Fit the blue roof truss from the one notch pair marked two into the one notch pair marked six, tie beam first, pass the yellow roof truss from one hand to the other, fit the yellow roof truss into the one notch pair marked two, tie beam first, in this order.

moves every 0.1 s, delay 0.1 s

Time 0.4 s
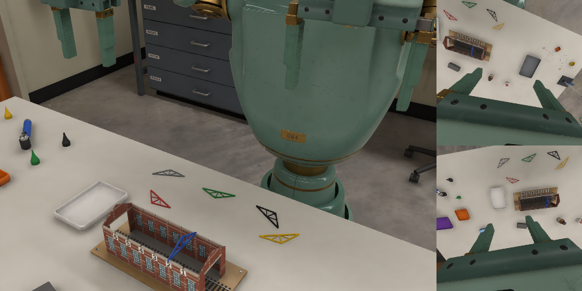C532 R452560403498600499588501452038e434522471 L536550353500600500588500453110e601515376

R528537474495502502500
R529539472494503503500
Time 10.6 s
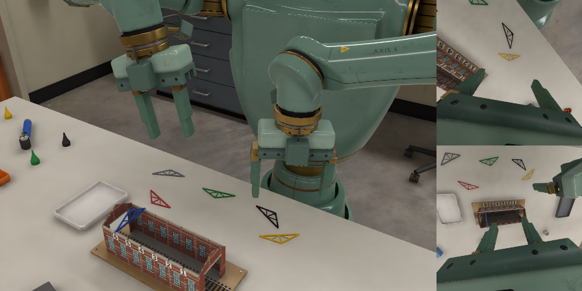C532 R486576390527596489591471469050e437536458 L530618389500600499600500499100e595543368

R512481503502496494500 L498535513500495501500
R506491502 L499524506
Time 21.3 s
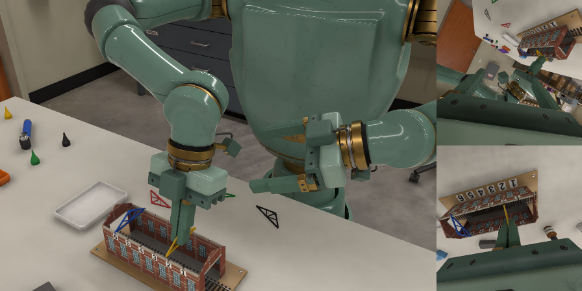C532 R484617368485597480582501442001e453550439 L516591384410533528480526405100e626533371

hold
hold
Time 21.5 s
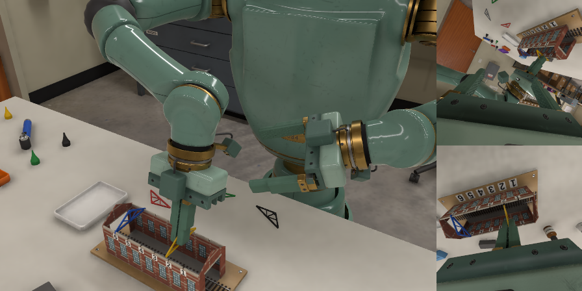C532 R484618368485597479582500442001e453550439 L516591384410533528480526405100e626533371

hold
R501500502498499502500
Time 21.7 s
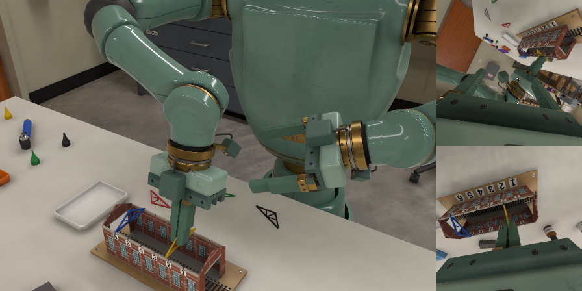C532 R484618368485597479582500442001e453551439 L516591384410533528480526405100e626533371

R501501503495498503500
R501502503496498502500
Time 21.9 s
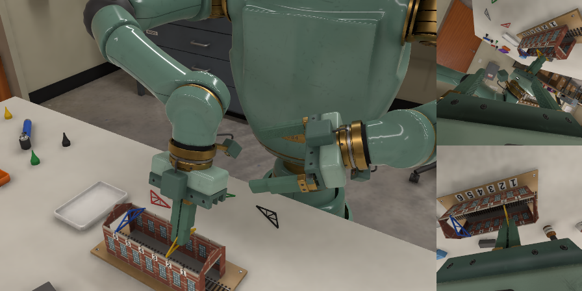C532 R484618369483595476582500443001e452550439 L516591384410533528480526405100e625533371

R500504502
hold
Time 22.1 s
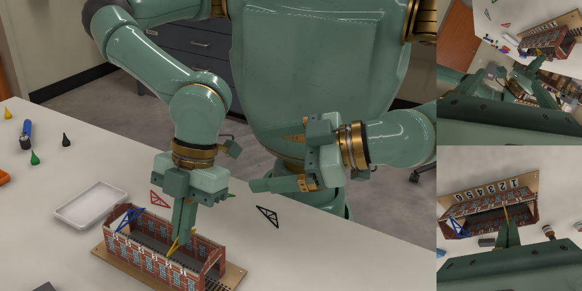C532 R484619369483595474583500444001e452551440 L516591384410533528480526405100e625533371

R500501500500501500500
R501501500500502500500
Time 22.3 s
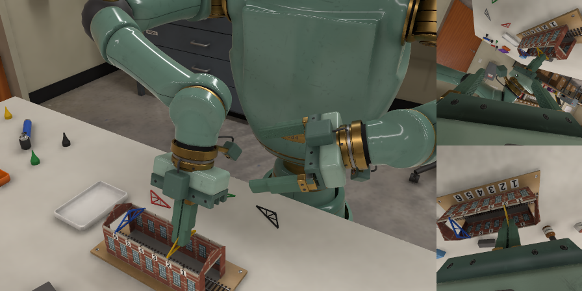C532 R484619369482595475583500444001e452551440 L516591384410533528480526405100e625533371

R501501500500503500500
R501501499500504500500
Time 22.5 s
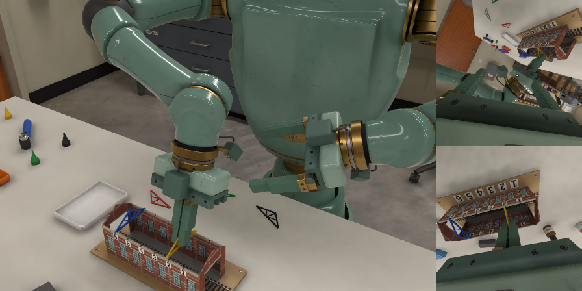C532 R484619369482595475581500442001e452551439 L516591384410533528480526405100e625533371

R501501499500504500500
R501501500501501499500
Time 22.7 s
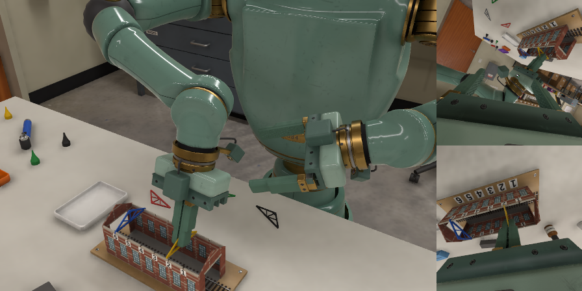C532 R484620369481595476579501439001e453551439 L516591384410533528480526405100e625533371

R501501500501497499500
R501501500501496499500
